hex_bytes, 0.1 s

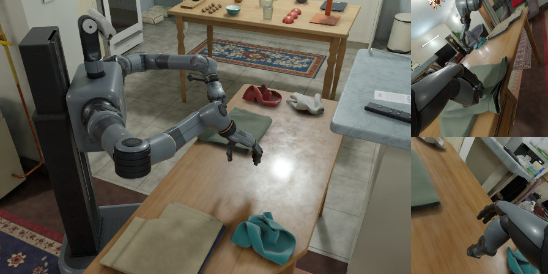R 120 843 1090, -1 100 0, 100 1 6, 70, tips 17 3 124, 27 90 125, 6 90 125, -16 90 121. L 33 886 1469, 9 97 -23, -33 25 91, 0, tips 17 -50 119, 25 -59 125, 6 -52 122, -13 -51 121. Base. Camera 1657, -1 57 82, 100 1 0

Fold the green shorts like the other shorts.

80080080080080080044C80080080080080080080080080080080080080982F8318168197FBFFF800800800800800800800800800800800800800800800
